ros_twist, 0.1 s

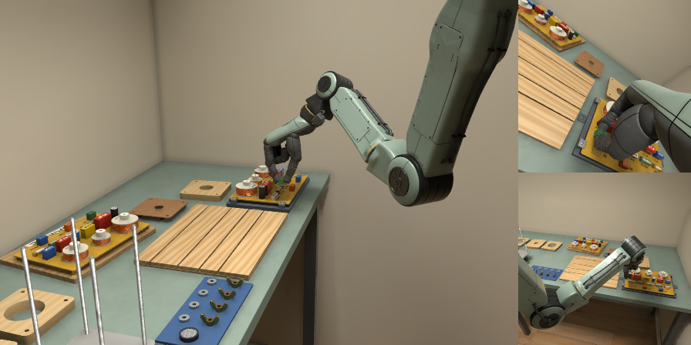R 520 -257 94, 1 1 -100, 100 4 1, 1, tips 19 42 149, 22 69 151, 8 54 76, -14 51 67. Camera 57 906 503, 39 -87 -30, -91 -41 -1

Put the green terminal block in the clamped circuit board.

twist: {linear: {x: -0.001, y: -0.081, z: -0.114}, angular: {x: 0.00, y: 0.00, z: 0.00}}
gripper: {position: 0.000}
thumb: {thumb_x: 0.000, thumb_y: 0.000, thumb_z: 0.000}
index: {index_x: 0.000, index_y: 0.000, index_z: 0.000}
middle: {middle_x: 0.000, middle_y: 0.000, middle_z: 0.000}
ring: {ring_x: 0.000, ring_y: 0.000, ring_z: 0.000}
